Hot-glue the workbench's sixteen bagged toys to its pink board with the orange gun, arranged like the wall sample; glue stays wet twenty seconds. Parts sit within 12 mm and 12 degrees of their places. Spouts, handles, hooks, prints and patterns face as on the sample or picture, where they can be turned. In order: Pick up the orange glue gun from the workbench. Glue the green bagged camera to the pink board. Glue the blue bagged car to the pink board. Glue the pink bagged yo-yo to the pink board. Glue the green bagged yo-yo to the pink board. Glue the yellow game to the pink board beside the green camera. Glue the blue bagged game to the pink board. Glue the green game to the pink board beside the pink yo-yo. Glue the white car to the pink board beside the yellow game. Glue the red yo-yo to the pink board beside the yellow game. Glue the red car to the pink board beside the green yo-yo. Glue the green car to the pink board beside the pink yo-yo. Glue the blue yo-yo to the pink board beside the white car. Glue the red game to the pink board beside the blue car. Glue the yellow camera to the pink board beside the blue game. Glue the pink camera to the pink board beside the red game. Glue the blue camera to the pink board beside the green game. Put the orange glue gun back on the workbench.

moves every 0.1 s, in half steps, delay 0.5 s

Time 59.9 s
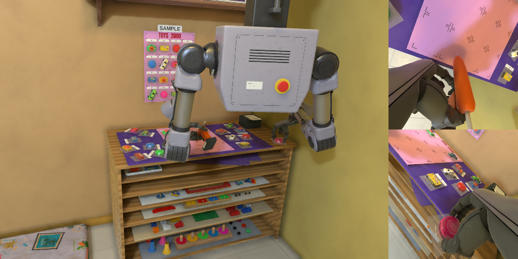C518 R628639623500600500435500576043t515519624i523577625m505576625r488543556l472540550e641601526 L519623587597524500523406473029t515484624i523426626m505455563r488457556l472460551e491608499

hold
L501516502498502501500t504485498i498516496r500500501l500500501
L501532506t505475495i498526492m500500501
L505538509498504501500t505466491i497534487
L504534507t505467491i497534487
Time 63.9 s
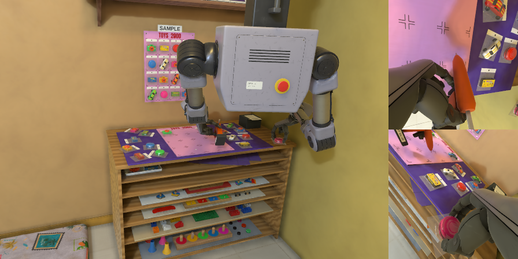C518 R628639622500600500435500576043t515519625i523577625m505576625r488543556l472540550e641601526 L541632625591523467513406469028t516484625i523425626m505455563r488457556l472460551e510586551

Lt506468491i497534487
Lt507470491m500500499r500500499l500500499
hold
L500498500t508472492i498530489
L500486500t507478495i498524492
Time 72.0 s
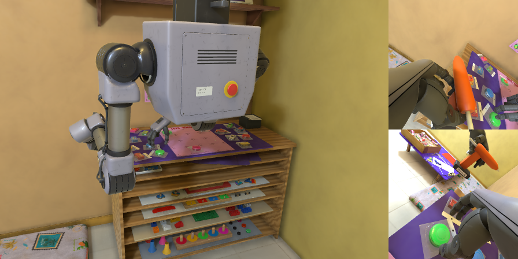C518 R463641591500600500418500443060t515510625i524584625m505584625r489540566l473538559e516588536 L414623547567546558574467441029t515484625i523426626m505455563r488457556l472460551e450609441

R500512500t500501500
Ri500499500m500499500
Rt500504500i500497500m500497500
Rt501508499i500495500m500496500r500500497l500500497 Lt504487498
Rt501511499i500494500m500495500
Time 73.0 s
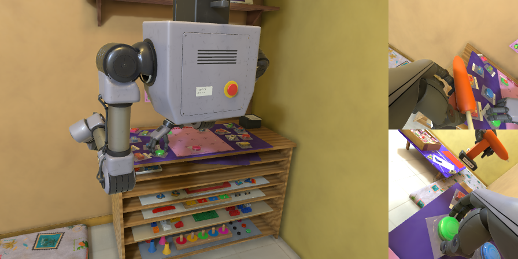C518 R463651591500600500417500444045t515517624i523578625m505577625r489540563l473538557e516587538 L414623547567546558574467441029t516484625i523426626m505455563r488457556l472460551e450609441

R501500497l500501498
R499486498 Lt502488498
R500470500r500501498l500501498
R499452503500504500500
R499444505500510500500
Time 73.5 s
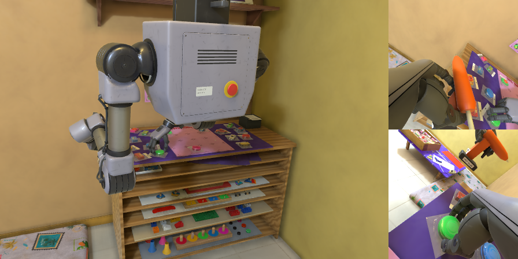C518 R463652591500600500417500444043t515518624i523577625m505575625r489540559l473538554e516587538 L414623547567546558574467441029t516484625i523426626m505455563r488457556l472460551e450609441

R495460515500526500500r500501499l500501499
R494482525500542500500
R494492532500552500500
R493494535500556500500
R493496527501544502500
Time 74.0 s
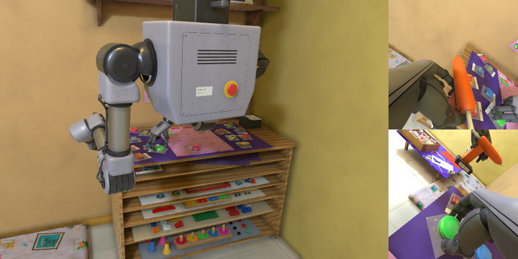C518 R463642591500600500415500447043t515518624i523577625m505575625r488542556l472540551e516589536 L414623547567546558574467441029t515485624i523426626m505455563r488457556l472460551e450609441

R494496518503528501500
R498498508502514499500
hold
hold
B501500499
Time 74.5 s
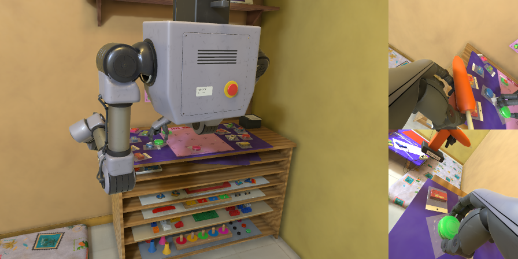C518 R461639599500600500401500487043t515518624i523577625m505575625r488543556l472540551e519592533 L414623547567546558574467441029t515485624i523426626m505455563r488457556l472460551e450609441

B505497492
R498500501 B512493478
B521488462
B528483449
B533479440
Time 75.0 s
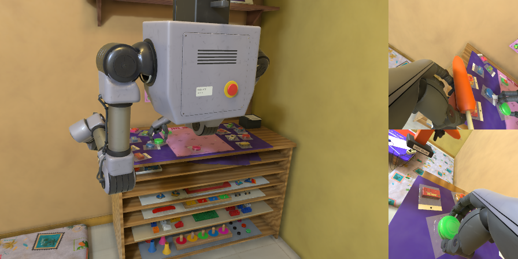C518 R461639600500600500400500494043t515518624i523577625m505575625r488543556l472540551e518592532 L414623547567546558574467441029t515485624i523426626m505455563r488457556l472460551e450609441

B537477431
B538476429
B538476429
B535478436
B531481443
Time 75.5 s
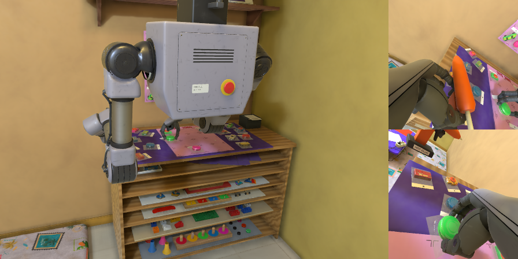C518 R483639619500600500400500509043t515518624i523577625m505575625r488543556l472540551e530592543 L429623574575546547564467431029t515485624i523426626m505455563r488457556l472460551e449609464

B525485454
B517490468
B508496486
hold
hold
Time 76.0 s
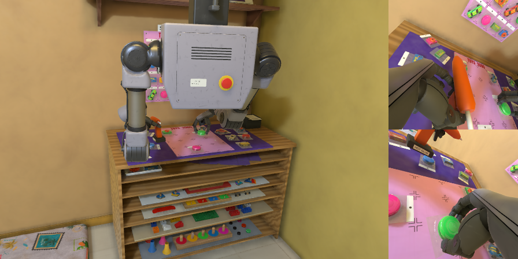C518 R527639643500600500406500533043t515518624i523577625m505575625r488543556l472540551e553592558 L463623613584546527545467417029t515485624i523426626m505455563r488457556l472460551e455609501

hold
hold
hold
hold
R509508499500504500500
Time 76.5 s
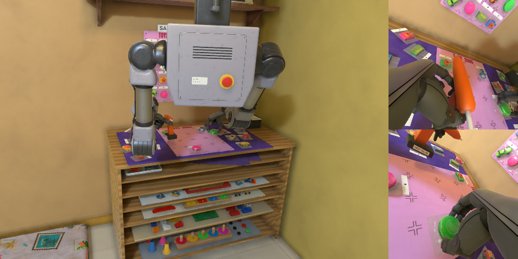C518 R537639647500600500408500538043t515518624i523577625m505575625r488543556l472540551e559592561 L471623620586546522540467415029t515485624i523426626m505455563r488457556l472460551e457609509

R521518499500506500500
R519536500
R510550501500502500500
R501542502
R500528500t500508499i500495499m500497499 Lt502487499
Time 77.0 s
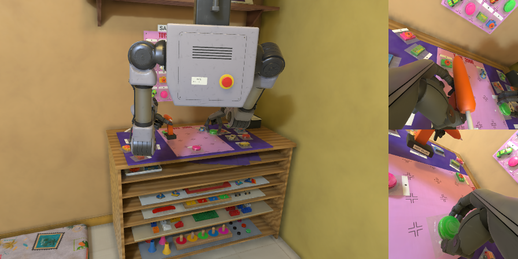C518 R538640647501600500408500539043t515518624i523577625m505575625r488543556l472540551e559592560 L471623621586546522540467415029t515485624i523426626m505455563r488457556l472460551e457609509

R500514500t500503500i500498500m500499500
Rt500499500i500501500m500501500
hold
Rt500499500i500501500m500501500
Ri500501500m500501500
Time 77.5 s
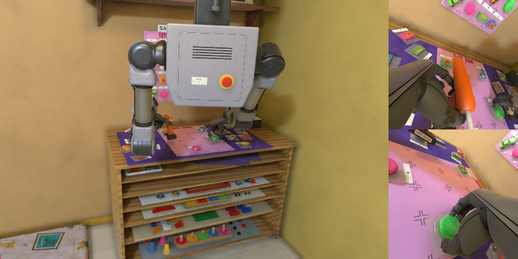C518 R540650647500600500409501541043t515518624i523577625m505575625r488543556l472540551e561593560 L471623621586546522540467415029t515485624i523426626m505455563r488457556l472460551e457609509

Rt500497500i500503500m500503500
Rt500497500i500504500m500504500
Rt500497500r500499502l500499502
Rt500498500i500501500m500502500r500499505l500499504
Rr500499506l500499504
R501500502r500499506l500499505
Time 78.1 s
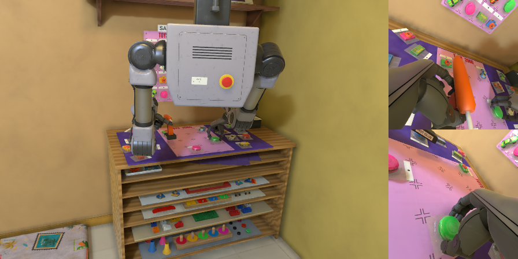C518 R540650647501600500409501541048t515516624i523579625m505578625r488543556l472540551e561593560 L471623621586546522540467415029t515484625i523426626m505455563r488457556l472460551e457609509

Rt500499500m500501500r500499505l500499504
Rl500499504
Rr500499502l500499502
R500498500 L501498502
R500482500r500500501 L508498514492496495500
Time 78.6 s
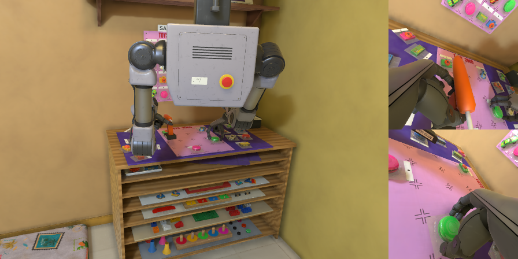C518 R540650647501600500409501541054t515512624i524582625m505581625r489541562l473539555e561593560 L471623621586546522540467415029t515484625i523426626m505455563r488457556l472460551e457609509

R502466499500502500500t500502500i500498500m500499500 L518500529485492490500
R509454499500506500500t500505500i500495500m500496500 L534500552474486483500
R523454495498514501500t500505500 L547502570462480476500
R556472488498530501500t500504500i500496500m500496500 L553502580457478475500
R586490476501546502500t500503500m500499500r500500499 L554502582457476475500
R604502468501558502500t501507500i500496500m500497500r500500498l500500498 L555502579456476473500
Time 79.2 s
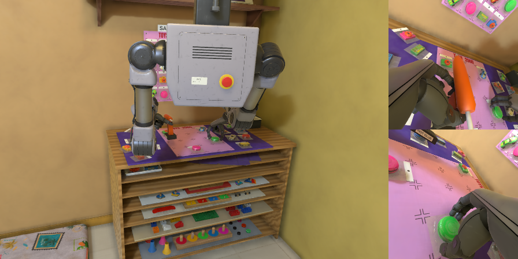C518 R540648647501600500409501541055t515512624i524582625m505582625r489540566l473538559e561593560 L473622623586545522541463417029t515484625i523426626m505455563r488457556l472460551e460608513

R613504467498562501500t500499500i500499500m500501500r500499500l500500501 L555502576454478474500
R611502471498562501500t500499500m500499500r500500501l500500501 L552500578457478475500
R603500473500560500500 L547500574461478477500
R579502476500546500500i500501500 L537500557468482482500
R551502483500528500500 L523500535479488489500
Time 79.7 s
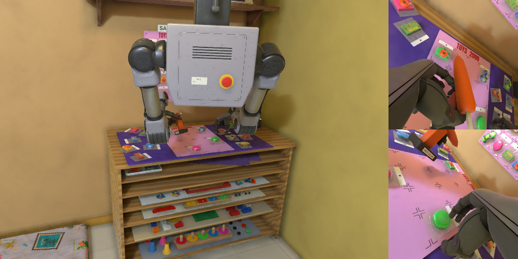C518 R554640643500600500424500565044t515518624i523576625m505577625r489540566l473538559e571601548 L486623642591533525542428445029t514484625i523426626m505455563r488457556l472460551e471600539

R524500493500514500500 L509500518490494495500
R506500499
hold
L499500498
hold
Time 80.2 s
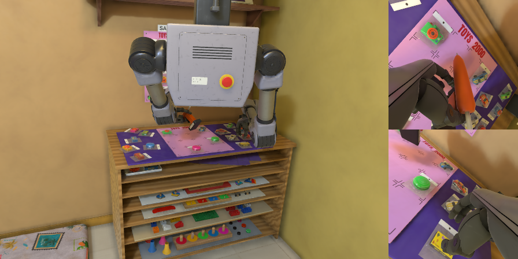C518 R581641636499600500465500594043t515518624i523575625m505576625r489540566l473538560e585605534 L498623661592523532530407481028t514484625i523426626m505455563r488457556l472460551e474587559

hold
R501510502499500498500 Lt504488498
R502522503
R501538502499500498500
R500548500t500501500i500498500m500499500
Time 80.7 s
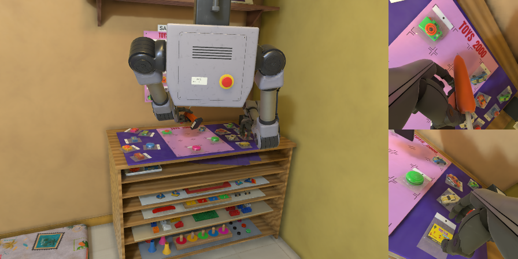C518 R582641635499600500468499595043t515518624i523576625m505576625r489540566l473538560e586605533 L499623662592523532529406484028t514484625i523426626m505455563r488457556l472460551e474586560

R500542500t500504500i500495500m500496500
R500530500
R500514500t500501500i500499500m500501500
Rt500504500i500498500m500499500r500500499l500500499
Rt501508499i500496500m500497500r500500497l500500497
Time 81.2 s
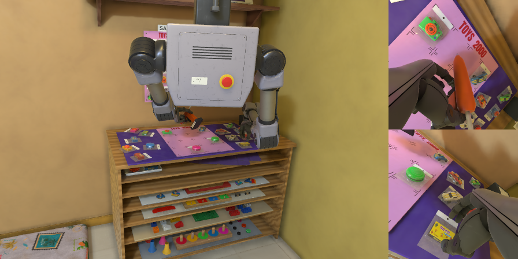C518 R583647635500600499468501595043t515518624i523576625m505576625r489540566l473538560e584605533 L499623662592523532529406484028t515484625i523426626m505455563r488457556l472460551e474586560

Rt501510498i500495499m500495499
Rt501510498i500495499m500496499r500500497l500500498
Rt500509498i500494499m500495499r500500497l500500498
Rr500500497l500500498
Rt501508498r500500497l500500498
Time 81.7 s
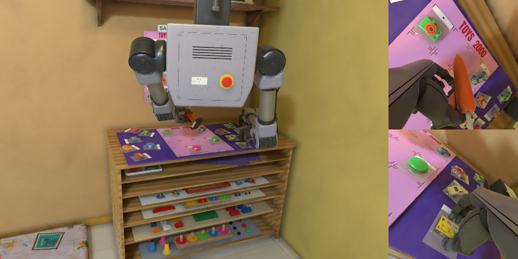C518 R583652635500600500468501595035t515523624i523571625m505573625r489540566l473538559e584605533 L499623662592523532529406484028t515484625i523426626m505455563r488457556l472460551e474586560

Rt501509498i500494499m500496499r500501497l500501498
R500498500l500501498 L500500500
R500484500r500501498l500501498 L500510500
R501466502 L500520500
R508450505500502500500t501510498r500501498l500501498 L500528500
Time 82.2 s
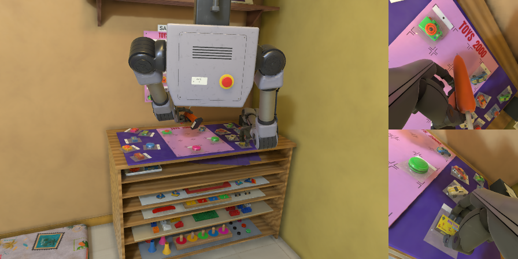C518 R583652635500600500468500595026t515527624i522568625m505569624r489540561l473538555e584605533 L499623662592523532529406484028t515484625i523426626m505455563r488457556l472460551e474586560

R519444508500506500500 L499532503
R547462516500514500500 L501528502
R577482526500522500500 L500518500
R600492533500528500500
R609494537502532499500
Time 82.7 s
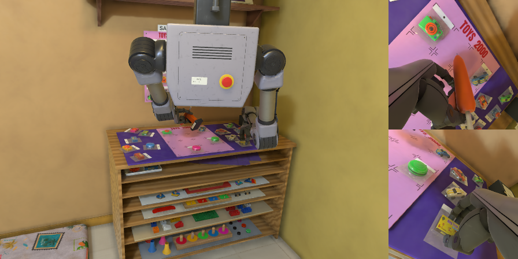C518 R583647635500600500469500595026t515527624i522568625m505568624r488541557l473539552e585605534 L499626662592523532529406484028t515484625i523426626m505455563r488457556l472460551e473586560

R609496537502532499500
R603496536502530499500 L500500500
R577496526502522499500
R550496517500514500500
R521500508500508500500
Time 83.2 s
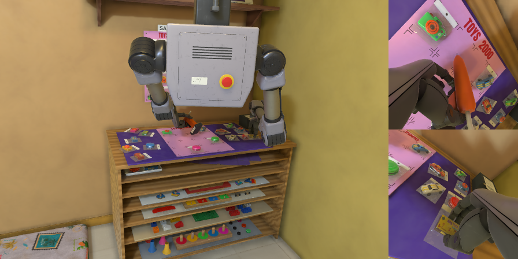C518 R601640641500600499487501599026t515527624i522568625m505568624r488542556l472540551e598600539 L499632662592523532529406484028t515484625i523426626m505455563r488457556l472460551e473586560

hold
hold
R500500500
Lt503485498i498517496m500500501r500500501l500500501
Lt504475495i498526492
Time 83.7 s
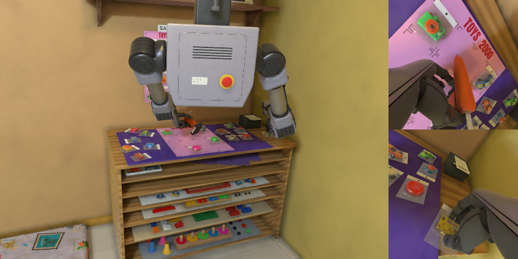C518 R622639648500600500508500600026t515527624i522568625m505568624r488542556l472540551e605595545 L499632662592523533529406484028t515484625i523426626m505455563r488457556l472460551e473586560

Lt505466491i497535487
hold
Li497533487
Lm500500499l500500499
Lt507470491r500500499
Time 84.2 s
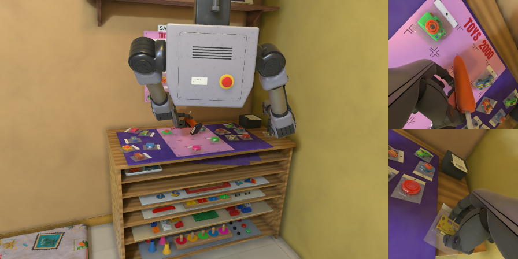C518 R622639649500600500508500600026t515527624i522568625m505568624r488542556l472540551e605595545 L499632662592523532529406484028t515483625i523426626m505455563r488457556l472460551e473586560

Lt507473492i498529489
Rt502510498i499494498r500501500l500501500 L500492500t507479495i498524492
L499482498t506483496i498521494
L499474482499504498500t505485497i498518495
L494474459497508499500t504486498i499516496
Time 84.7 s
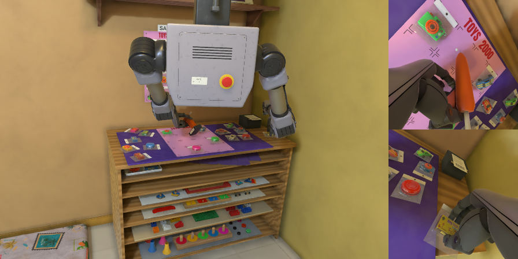C518 R622639649500600500508500600026t515527624i522568625m505568624r488542556l472540551e605595545 L499632662592523532529406484022t514479624i523429625m505455563r488457556l472460551e473586560

L490480425500514500500t503486498i498515496
L486488396500518500500t503487498i498515496
L485496378499522498500i498515497
L484498377499524498500t503487498i498514497
L483500379499524498500t503488498
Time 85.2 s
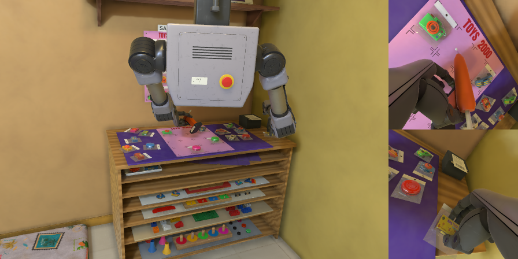C518 R622639649500600500508500600026t516527624i522568625m505568624r488543556l472541551e605595545 L499628659592523531529406484026t516482625i523428626m505455563r488457556l472460551e473589557

L485500383501522497500
L486506384501522497500t503489499
L487514401499520498500
L491516435499514498500i498514497
L495516468499508498500
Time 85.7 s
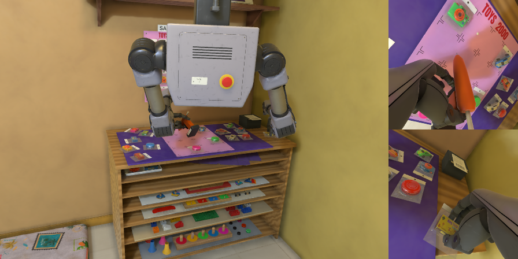C518 R622639649500600500508500600026t516527624i522568625m505568624r488543556l472541551e605595545 L495626630596524515527406480027t515483625i523426626m505455563r488457556l472460551e473602534

L499510491
hold
L500500500
hold
hold
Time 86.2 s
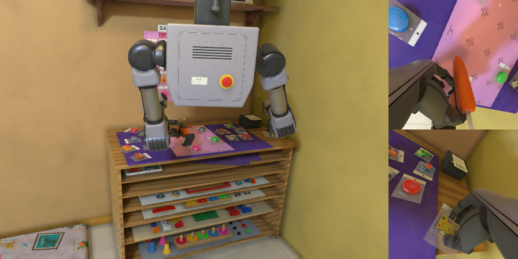C518 R622639648500600500508500600026t516527624i522568625m505568624r488543556l472541551e605595545 L492628604597523500523406476028t515484625i523426626m505455563r488457556l472460551e470607518

hold
Lt503480496i498521494m500500501r500500501l500500501
Lt504470492i497531489
Lt505466490i497535487
hold
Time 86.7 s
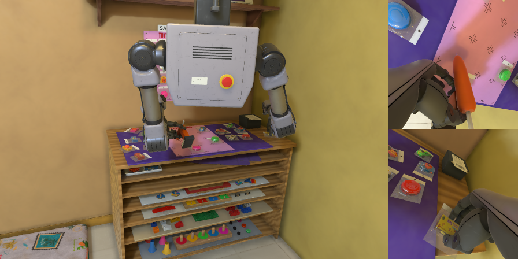C518 R622639649500600500508500600026t516527624i522568625m505568624r488543556l472541551e605595545 L492629604597523499522405476028t515484625i523426626m505455563r488457556l472460551e470607518

Lm500500499
Lr500500499l500500499
L500498500t507473493i498529490
L500488500t506478495i498524492
L500478500t506482497i498520494
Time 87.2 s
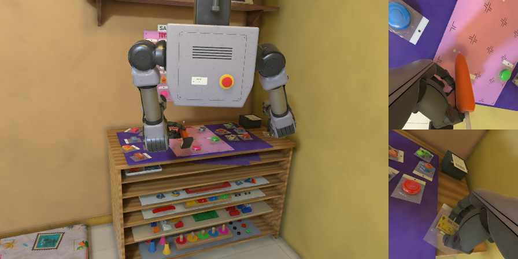C518 R622639649500600500508500600026t516527624i522568625m505568624r488543556l472541551e605595545 L492629604597523499522405476022t514480624i523429625m505455564r488457556l472460551e469607518

L500472500t505485497i498518495
L501470502t505486498i499516496
L501480502t504486497i499515496
Lt503487498i498515497
Lt503487498i499515497
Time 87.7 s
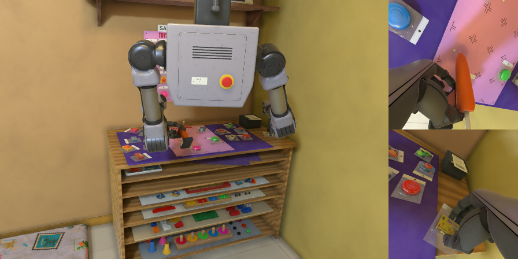C518 R622639649500600500508500600026t516527624i522568625m505568624r488543556l472541551e605595545 L492628604597523499522405476023t514480624i523429625m505455563r488457556l472460551e470607518

Lt503488498i499514497
hold
Lt503489499 B500501501
B502507508
Li499514497 B505518521
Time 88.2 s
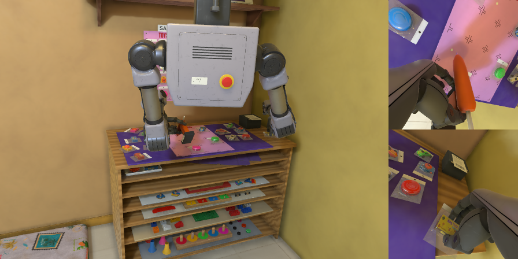C518 R622639649500600500508500600026t516527624i522568625m505568624r488543556l472541551e605595545 L492623604597523499522405476027t516483625i523426626m505455563r488457555l472460551e470607519

B508531536
B510542549
B512552560
B513558567
B514561570
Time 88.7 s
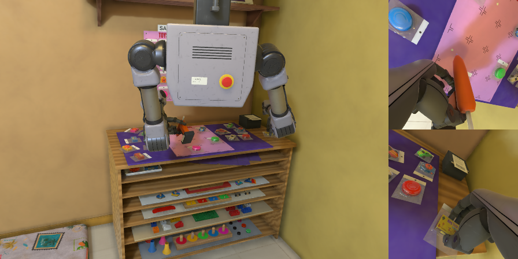C518 R619639650500600500507500600026t516527624i522568625m505568624r488543556l472541551e600595548 L489623603597522501522405476028t516484625i523426626m505455563r488457555l472460551e466607518

Rt500510498i500494499m500496499 B514561571
B513557566
B512552560
L503500498 B510542549
B507531536
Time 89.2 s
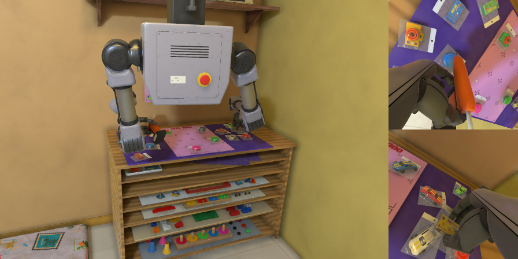C518 R558639671500600500486500599026t516527624i522568625m505568624r488543556l472541551e558595568 L441623598595523521527405481028t516484625i523426626m505455563r488457555l472460551e434607509

B504518522
B502506508
hold
hold
hold
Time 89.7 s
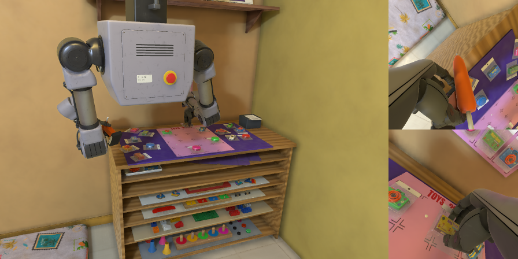C518 R489639678500600500464500593026t515527624i522568625m505568625r488543556l472541551e517595578 L390623581588523541531406488028t516484625i523426626m505455563r488457555l472460551e407607495

hold
hold
hold
Lt502489498
hold
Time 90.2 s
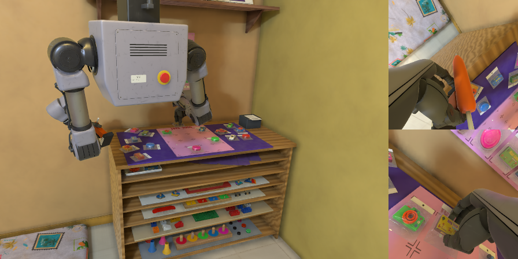C518 R483639679500600500462500593026t515527624i522568625m505568625r488543556l472541551e515595578 L387623579587523544530405488028t516484625i523426626m505455563r488457555l472460551e406607494

hold
R507510500500502500500
R513522502500504500500
R510540501t502510498m500495499
R503550501
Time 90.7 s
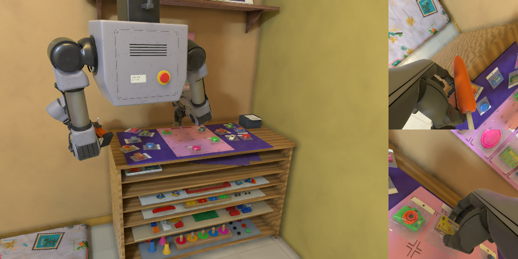C518 R482639678500600500462500593026t515527624i522568625m505568625r488543556l472541551e514595578 L387623579587523544531405488028t515484625i523426626m505455563r488457555l472460551e406607494

R498544501
R498528501t501508498i500496499m500497499
R500514500t500503500i500499500m500499500
Rt499500500i500501500m500501500
Rt500499500
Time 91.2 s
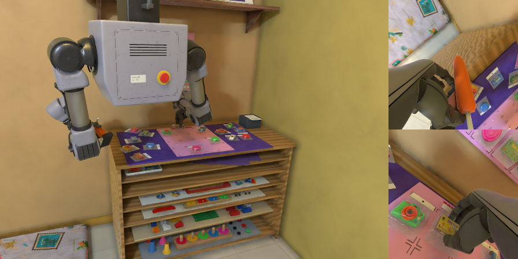C518 R484645678500600500464500593026t515527624i522568625m505568625r488543556l472541551e513595578 L387623579587523544530405488028t515484624i523426626m505455563r488457555l472460551e406607494

Ri500501500m500501500
Rt500499500i500501500m500501500
Rt500497500i500503500m500503500
Rt500495500i500504500m500504500
Rt500495500i500503500m500502500
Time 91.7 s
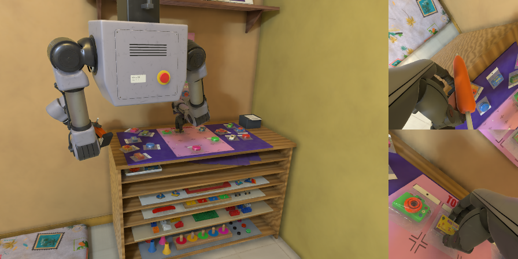C518 R484650679500600500464500593028t515526625i522569626m505569625r488543556l472541551e512596578 L387623579587523544531405488028t515484624i523426626m505455563r488457555l472460551e406607494

Rt500496500i500501500
hold
hold
hold
R500478500t500500499 L494498501503500505500
R497458499500498500500t500499500i500501500m500501500r500499502l500499502 L488498503508502509500
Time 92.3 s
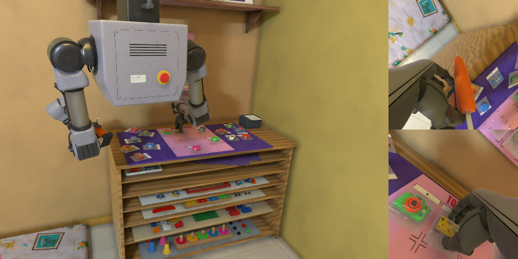C518 R484650679500600500464500593038t515521624i523573626m505573625r488543556l472541551e512596577 L387623579587523544531405488028t515484624i523426626m505455563r488457555l472460551e406607494

R486452492500490500500t500498500i500502500m500503500r500499505l501498505 L477498505514502515500
R470458481500480500500i500502500r500499505l501498506 L466496506521502523500
R440476462500458500500r500499505l500498505 L464496506523502526500
R413494445500438500500r500499505l500499503 L464496506524502528500
R398500435500428500500r500498504l500500502 L462496507524502528500
R393500431498424501500 L461498505524502528500
